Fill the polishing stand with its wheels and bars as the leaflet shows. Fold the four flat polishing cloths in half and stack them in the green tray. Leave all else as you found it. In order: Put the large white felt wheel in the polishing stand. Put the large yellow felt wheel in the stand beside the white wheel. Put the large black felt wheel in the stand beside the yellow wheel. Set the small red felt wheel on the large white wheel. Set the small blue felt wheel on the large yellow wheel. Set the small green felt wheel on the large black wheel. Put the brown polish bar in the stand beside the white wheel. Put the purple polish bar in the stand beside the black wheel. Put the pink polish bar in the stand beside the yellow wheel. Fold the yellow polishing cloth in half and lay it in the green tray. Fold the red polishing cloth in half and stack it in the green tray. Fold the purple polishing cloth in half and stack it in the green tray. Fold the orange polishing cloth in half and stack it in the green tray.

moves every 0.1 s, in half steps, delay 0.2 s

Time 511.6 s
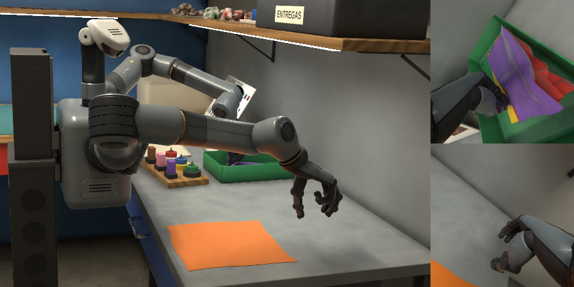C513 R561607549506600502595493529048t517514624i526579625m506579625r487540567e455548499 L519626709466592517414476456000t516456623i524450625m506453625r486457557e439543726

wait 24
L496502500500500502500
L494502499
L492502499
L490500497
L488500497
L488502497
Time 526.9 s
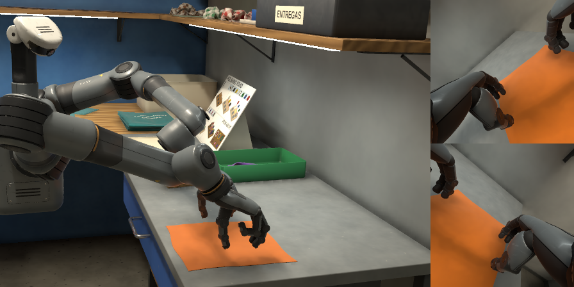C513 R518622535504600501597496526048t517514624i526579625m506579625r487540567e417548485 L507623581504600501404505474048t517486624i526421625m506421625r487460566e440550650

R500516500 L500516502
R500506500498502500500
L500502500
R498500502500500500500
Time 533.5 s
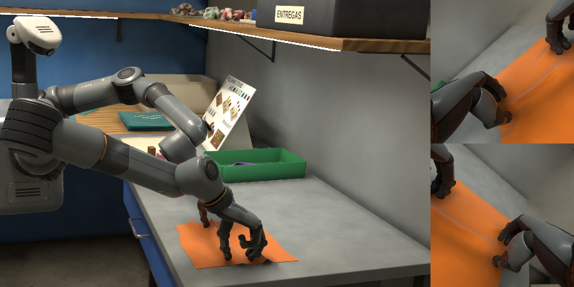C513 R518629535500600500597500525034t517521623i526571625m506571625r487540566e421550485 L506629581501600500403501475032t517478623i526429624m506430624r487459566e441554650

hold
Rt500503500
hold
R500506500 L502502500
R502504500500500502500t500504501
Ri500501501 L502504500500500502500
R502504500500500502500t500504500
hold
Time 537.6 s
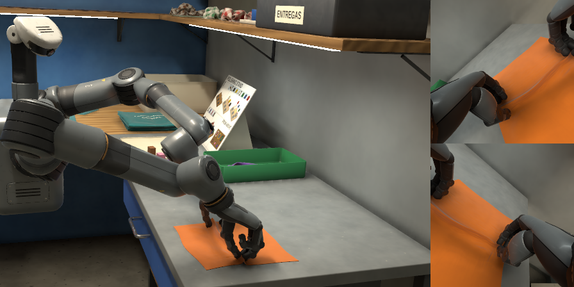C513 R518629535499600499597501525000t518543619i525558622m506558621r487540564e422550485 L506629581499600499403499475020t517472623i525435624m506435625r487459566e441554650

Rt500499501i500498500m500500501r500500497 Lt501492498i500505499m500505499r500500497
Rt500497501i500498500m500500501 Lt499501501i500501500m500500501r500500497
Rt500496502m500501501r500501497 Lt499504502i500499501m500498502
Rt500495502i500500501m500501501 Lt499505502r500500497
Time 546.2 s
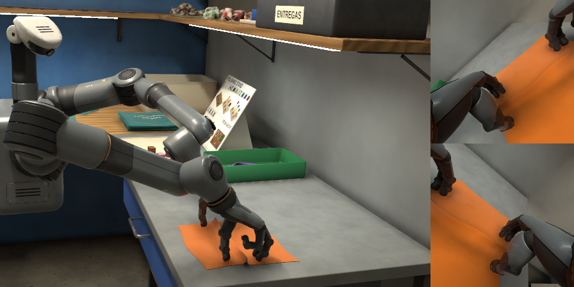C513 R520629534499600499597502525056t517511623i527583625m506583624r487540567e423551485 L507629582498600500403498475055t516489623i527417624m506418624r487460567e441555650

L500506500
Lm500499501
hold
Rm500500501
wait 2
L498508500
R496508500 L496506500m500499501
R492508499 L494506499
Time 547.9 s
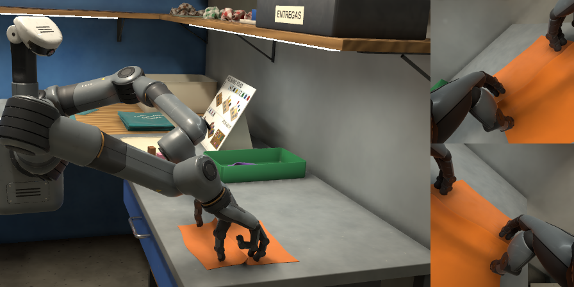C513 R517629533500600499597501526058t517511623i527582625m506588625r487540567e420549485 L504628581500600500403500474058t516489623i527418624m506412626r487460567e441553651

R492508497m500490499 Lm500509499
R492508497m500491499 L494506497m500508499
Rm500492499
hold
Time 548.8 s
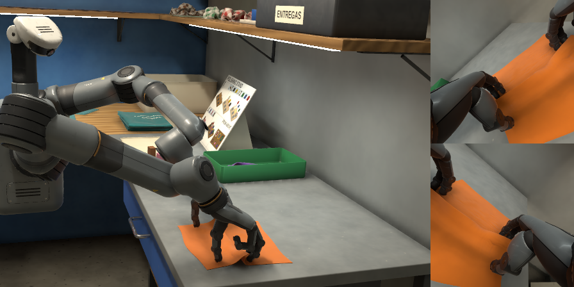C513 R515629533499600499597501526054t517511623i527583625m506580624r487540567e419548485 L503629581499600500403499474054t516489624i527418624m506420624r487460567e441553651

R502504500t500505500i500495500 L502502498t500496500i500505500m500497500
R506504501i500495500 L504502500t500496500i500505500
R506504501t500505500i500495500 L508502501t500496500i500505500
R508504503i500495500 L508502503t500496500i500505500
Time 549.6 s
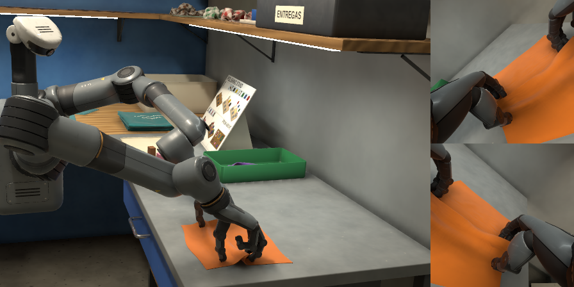C513 R517629533499600500597501526044t516516624i526573625m506580624r487540567e420549485 L504629581500600500403500475038t516480624i526430624m506421624r487460567e441553650

R506504503t500505500i499495500 L506502501t500495500i500504500
R508504503t500506500i499494500 L508502503t500495500i500505500
Rt500506500i499494500 L508502503t500495500i500505500
R506506501t500506500i499494500 L508502503t500495499i500505500
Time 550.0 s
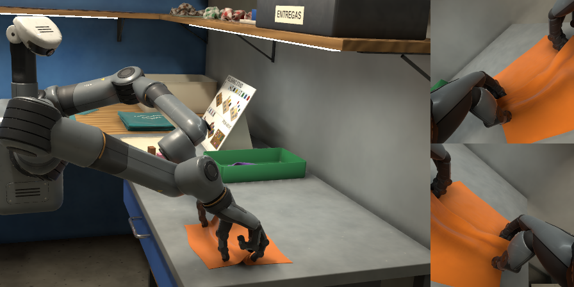C513 R518629534499600500597501526039t516518624i525568625m506580624r487540567e421550485 L505629581500600500403500475032t516476624i525434625m506421624r487460567e441554650

R506506501t501507499i499493499 L506502501t500494499i500505500
R506506501t501502499i499493499 L506502501i500505500
R506506501i499493499 L506502501i500505500
R506506503i499494500 L506502503t501497501i499506500
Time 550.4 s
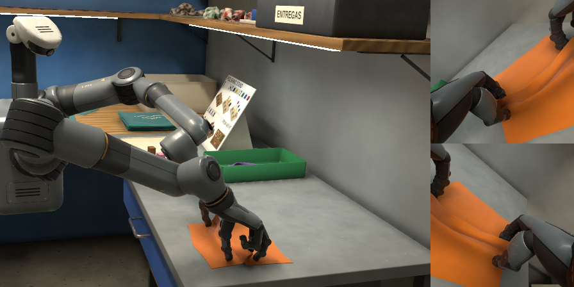C513 R519629534499600500597501526034t516521624i525562625m506581624r487540567e422550485 L506629581500600500403500474025t516471623i525440625m506421624r487460567e441554650

Rt500501500i499494500 Lt500497500i499506499
Ri499494500 Lt500496500i499507499
Ri499493499 Lt500494499i499507499
R498506500i499492498 Lt500499499
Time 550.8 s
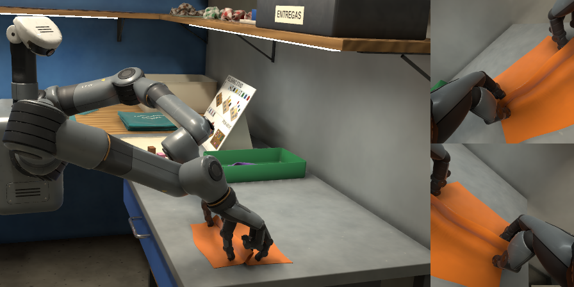C513 R520629535500600500597500526031t517521623i524556625m506580624r487540567e423551485 L507629582500600500403500474021t517470624i524445625m506420624r487460567e441554650

Rt500507499i500494498m500497500 L500502500t500499499
Rt502519496i499489496m500491499r500500498 Lt501487496i499507497m500506499r500500498
Rt503530491i499487494m500485497r500500497 Lt503475491i499512494m500512497r500500497
Rt503530489i499486493m500484496 Lt504468486i499516492m500516496
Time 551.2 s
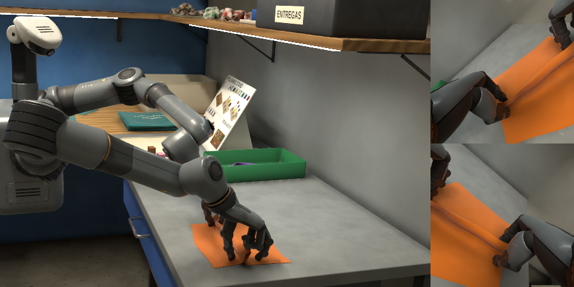C513 R520629535499600500597501526026t516523623i524550624m506580624r487540567e423551485 L507629582500600500403500474018t516469623i524448625m506420624r487460567e441554650

Rt503525490i499485493m500488496r500500497 Lt504472487m500511497r500500497
Rt503524491i499484493m500493499r500500497 L498504500500500500500t504474488i498520492m500506499r500500497
Rt504524490 Lm500503500r500500497
Rt504525490m500496500r500500497 Lt504475489i498522491m500503500r500500497
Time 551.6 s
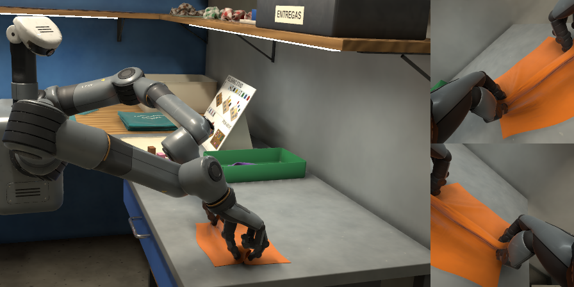C513 R520629535499600500597501526003t516536621i524548624m506563620r487540563e423551485 L507628582500600500403500474003t516460621i524446625m506435621r487460563e441554650

Rt504527489i499483492m500496499 Lt505473488i498523490m500504499r500500497
Rm500496499r500500497 Lm500504499
Rt505527488r500501497 L502506502t505472487m500504499r500499498
Rt505527488m500498500 Lr500499498
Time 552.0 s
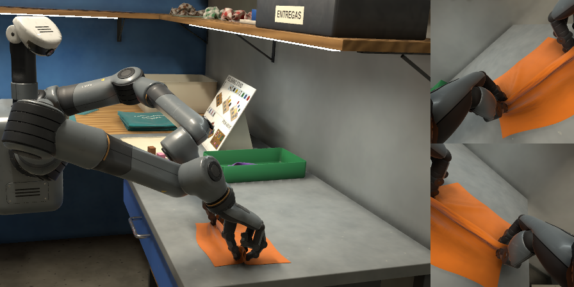C513 R519629535499600500597501526001t516536622i524549624m506558620r487541560e423551485 L507628581500600500403500474001t516459622i524446626m506437621r487460559e441554650

hold
Rm500498500r500501499 Lt505472486m500503499r500499499
Rt505528488
Rr500501499 Lr500499499
R502500500 L502504500r500499499
R502498500m500498499 L504502500
R502494502 L504498498
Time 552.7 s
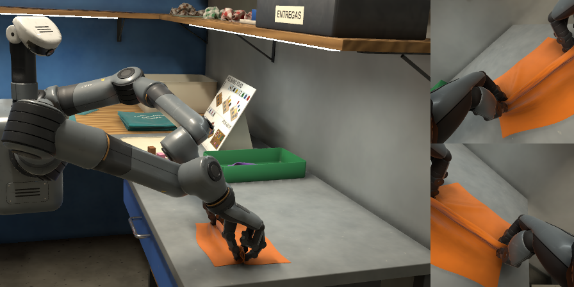C513 R519629535499600500597501526000t515537622i524550625m506557620r486542556e423551485 L507628581500600500403500474000t516459622i524446626m506438621r487458557e441554650

R502488504500500498500i498481491 L502494498
R500486504 L500492498m500503499
R500484504 L500488498
R500482502 L500484498t507473487
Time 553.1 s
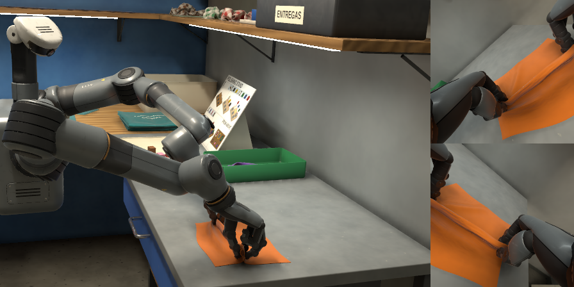C513 R520628535499600500597500526000t515538622i524550625m506557620r486543556e422551485 L507627581500600500403500474000t514458622i524446626m506439621r486457556e441554650

R500482500 L500482500
R500480500 L500482500
R500480502 L500482500
R500484502 L500484500m500503499
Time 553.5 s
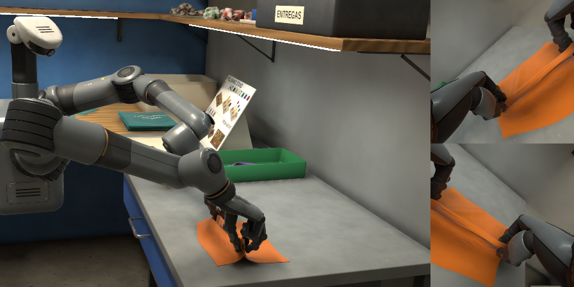C513 R520624536500600500597500526000t515538622i524551625m506557621r486543556e421550485 L507624581500600500403500474000t513456621i524447626m506439621r486457556e441553650

R498490500 L500488500
hold
R500498500
hold
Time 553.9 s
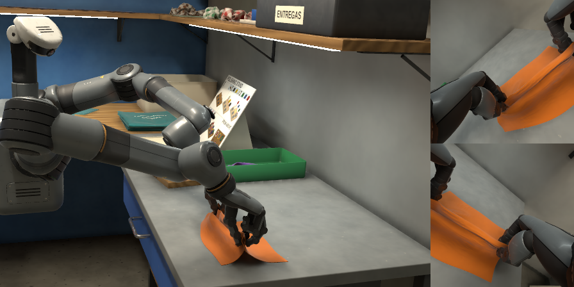C513 R519621536500600500597500526000t515538622i524551625m506557621r486543556e420549485 L508621581500600500403500474000t513456622i524447626m506439621r486457556e440551650

hold
R500492500 L498494500
R500484500500500498500 L498484500
R500476502 L498474502500498498500
R500470504500498496500 L498470502500498496500
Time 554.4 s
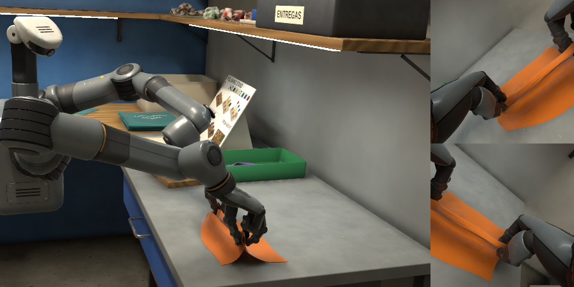C513 R520620536500600500597500526000t515538622i524551625m506557621r486543556e420549485 L507621580500600500403500474000t513456622i524447626m506439621r486457556e440551650

R500466502500498496500 L496466502500498496500
R500464502500498496500 L496464502502498496500
R500462504500498496500 L496464502502498496500
R500462504500496496500 L496464502501498494500
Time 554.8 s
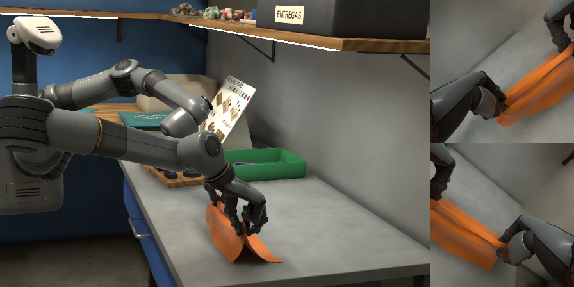C513 R520614536502600501596497527000t515538622i524551625m506557621r486543556e418548485 L507614581502600500404502473000t513456622i524447626m506439621r486457556e439548650

R500464504501496494500 L496464503501496494500
R500464504503498494500 L496464503503496494500
R499464506503498494500 L496462503503498494500
R500464504501498494500 L496464503503498494500
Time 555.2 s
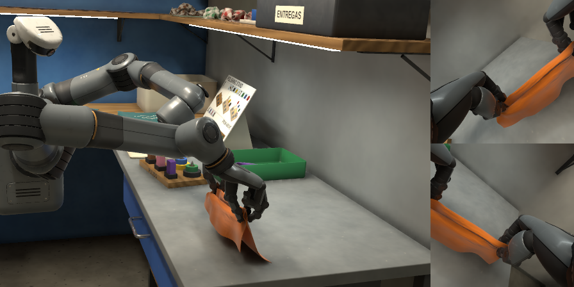C513 R520606537506600501596494529000t515538622i524551625m506557621r486543556e415547485 L506607581506600502404506471000t513456621i524447626m506439621r486457556e437544651

R497462506501498492500 L495464505503498494500
R497462508503498492500 L495464505501498492500
R497466508503498492500 L495466505501498492500
R499470506503498494500 L495470505503498494500
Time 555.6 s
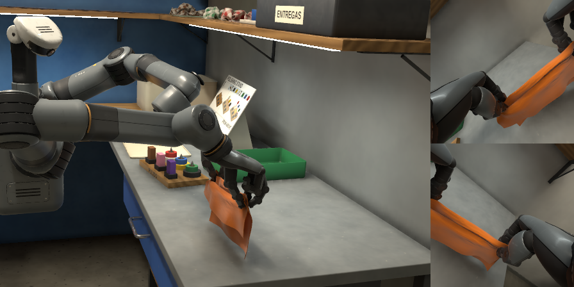C513 R520598538511599503595489530000t515538622i524551625m506557621r486543556e413547485 L506599582510599504405511470000t513456621i524447626m506439621r486457556e435539651

R499476506503498494500 L495474505503498494500
R500482504 L498482504
R498490502500498498500 L498492502500500498500
hold
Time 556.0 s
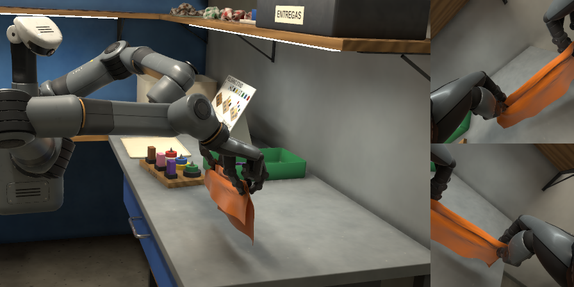C513 R520592539516599505594483531000t515538622i524551625m506557621r486543556e410546485 L505592583515599505407516468000t513456621i524447626m506439621r486457556e433535651

hold
hold
hold
hold
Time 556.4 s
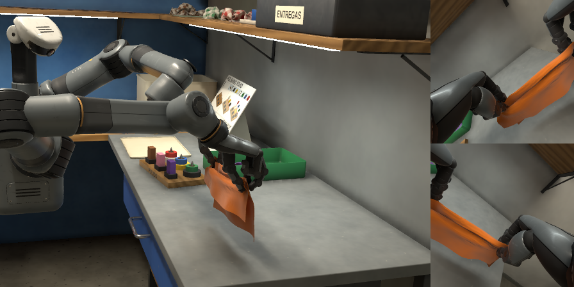C513 R520590540517598505593483532000t515538622i524551625m506557621r486543556e410546485 L505591583516599505407517468000t513456621i524447626m506439621r486457556e432535652

hold
hold
hold
hold
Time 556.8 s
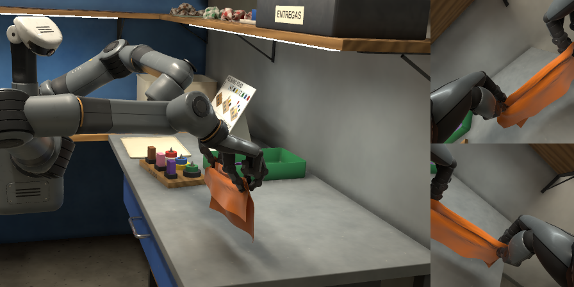C513 R520591540517598505593483532000t515538622i524551625m506557621r486543556e410546485 L505591583516599505407517468000t513456621i524447626m506439621r486457556e432535652

hold
hold
hold
hold
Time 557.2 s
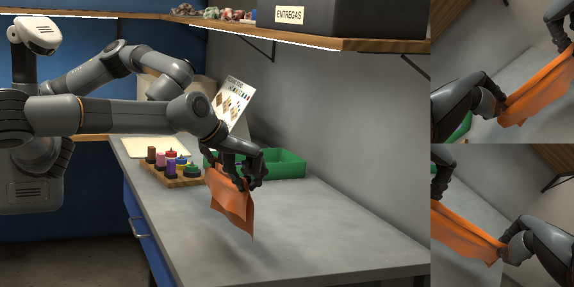C513 R520591540517598505593483532000t515538622i524551625m506557621r486543556e410546485 L505591583516599505407517468000t513456621i524447626m506439621r486457556e432535652

hold
hold
hold
hold
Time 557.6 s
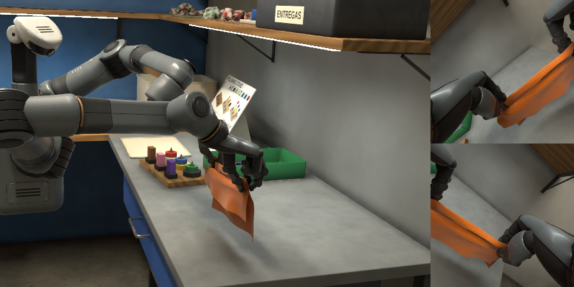C513 R520591540517598505593483532000t515538622i524551625m506557621r486543556e410546485 L505591583516599505407517468000t513456621i524447626m506439621r486457556e432535652

hold
hold
hold
B504500500
B516500500
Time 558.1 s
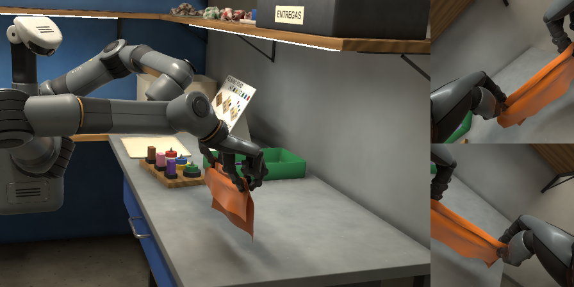C513 R520591540517598505593483532000t515538622i524551625m506557621r486543556e410546485 L505591583516599505407517468000t513456621i524447626m506439621r486457556e432535652

B531500500
B545500500
B554500500
B557500500
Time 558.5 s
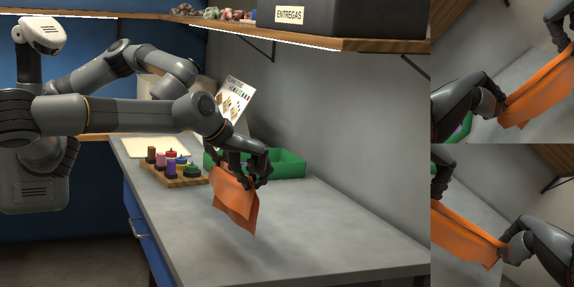C513 R525590541517598505593482532000t515538622i524551625m506557621r486543556e416546488 L510590585517598506407518469000t513456621i524447626m506439621r486457556e438535654

B556500500
B550500500
B540500500
B526500499
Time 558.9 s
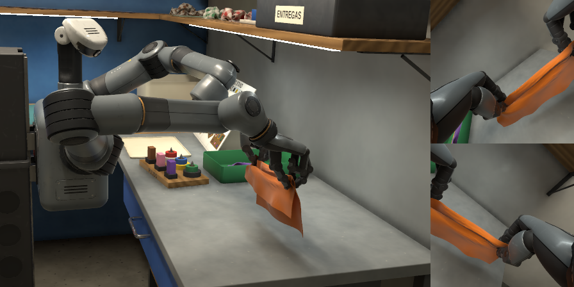C513 R549591550516598505593483532000t515538622i524551625m506557621r486543556e439546496 L534591594516599505407517468000t513456621i524447626m506439621r486457556e461535662

B511500499
hold
hold
hold
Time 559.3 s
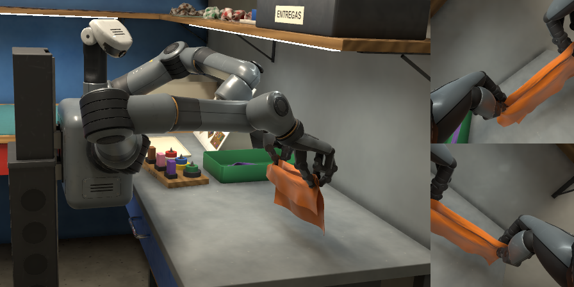C513 R561591554516599505593483532000t515538622i524551625m506557621r486543556e450546500 L546591598516599505407516468000t513456621i524447626m506439621r486457556e473535666

R504502502 L504502502
hold
hold
hold
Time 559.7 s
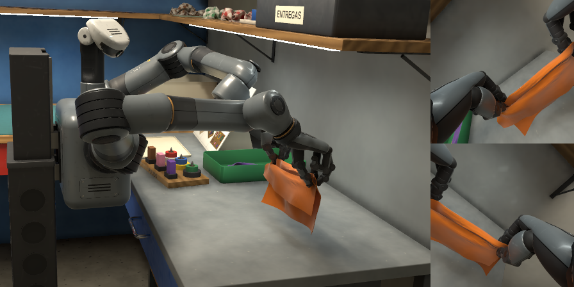C513 R560591554517598505593483532000t515538622i524551625m506557621r486543556e450546500 L545591598516599505407517469000t513456621i524447626m506439621r486457556e472535666

hold
hold
hold
hold
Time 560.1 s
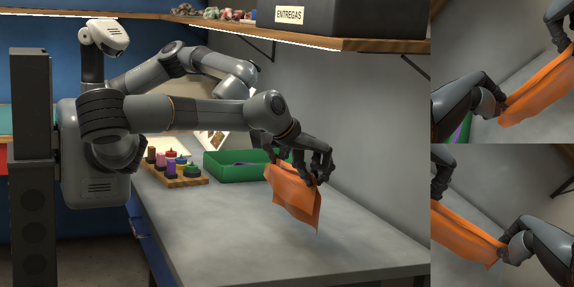C513 R560590554517598505593483532000t515538622i524551625m506557621r486543556e450546500 L545591598516599505407517469000t513456621i524447626m506439621r486457556e472535666

hold
hold
hold
hold
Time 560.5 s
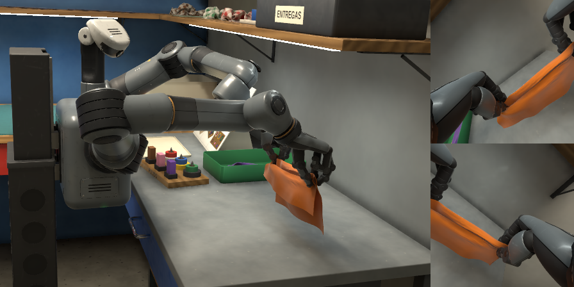C513 R560590554517598505593483532000t515538622i524551625m506557621r486543556e450546500 L545591598516599505407517469000t513456621i524447626m506439621r486457556e472535666

hold
hold
hold
hold
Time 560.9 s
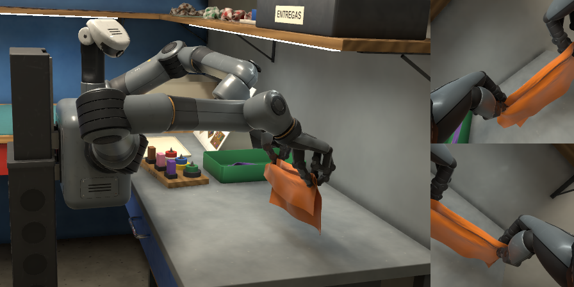C513 R560590554517598505593483532000t515538622i524551625m506557621r486543556e450546500 L545591598516599505407517469000t513456621i524447626m506439621r486457556e472535666

hold
hold
hold
hold
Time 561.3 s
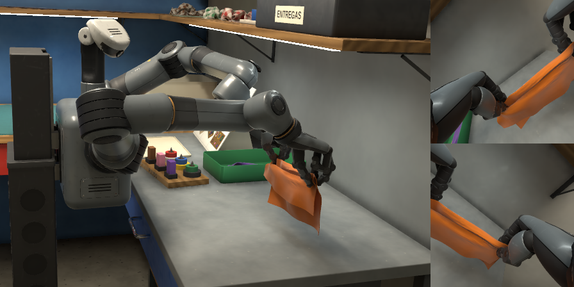C513 R560591554517598505593483532000t515538622i524551625m506557621r486543556e450546500 L545591598516599505407517469000t513456621i524447626m506439621r486457556e472535666

hold
hold
hold
hold
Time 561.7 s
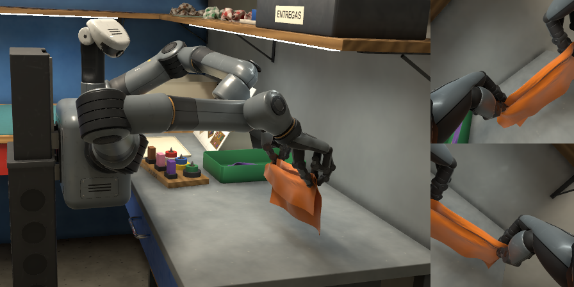C513 R560591554517598505593483532000t515538622i524551625m506557621r486543556e450546500 L545591598516599505407517469000t513456621i524447626m506439621r486457556e472535666

hold
hold
hold
hold
